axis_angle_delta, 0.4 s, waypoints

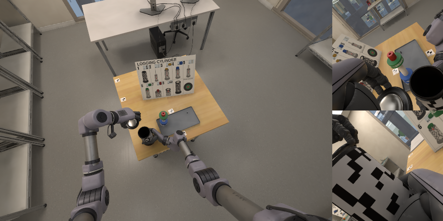R 427 102 970, -10 99 -5, 99 10 0, 49, tips 14 12 122, 24 80 124, 5 73 125, -14 78 121, -37 88 107. L 488 129 1107, -1 0 -100, -43 90 0, 67, tips 14 -6 125, 24 -87 126, 5 -88 125, -12 -43 56, -28 -40 51. Base. Head -11 66. Camera 219 -12 1802, 40 -8 -91, -20 -98 0

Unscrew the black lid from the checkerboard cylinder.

right position: 0.1 0.0 0.0; rotation: -0.94 0.33 -0.08 0.3; gripper: 8.9; thumb: 0.1 -2.2 0.1; index: 0.1 1.8 0.0; middle: 0.0 2.3 0.0; ring: -0.2 1.8 0.0; little: -0.2 1.0 -0.1
left position: 0.4 0.3 0.0; rotation: 0.15 -0.36 0.92 0.7; gripper: 5.3; thumb: 0.5 -4.2 -0.8; index: -0.2 2.1 -0.2; middle: 0.0 2.3 -0.4; ring: 0.0 0.0 0.0; little: 0.0 0.0 0.0
base: 0.0 0.0 0.0
